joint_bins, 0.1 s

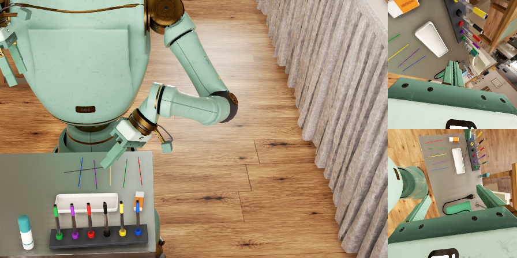R joints 104 48 -52 138 -116 119 -41, 366 -134 306, 29 33 -90, 95 0 30, 110. L joints 55 32 -34 112 -139 98 74, 525 84 151, 25 -65 -72, 69 -40 60, 1. Torso joints 256. Camera 1615 172 1098, -79 9 -61, 8 100 4

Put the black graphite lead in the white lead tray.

128 128 128 128 128 128 128 255 123 126 131 125 130 128 135 7 128
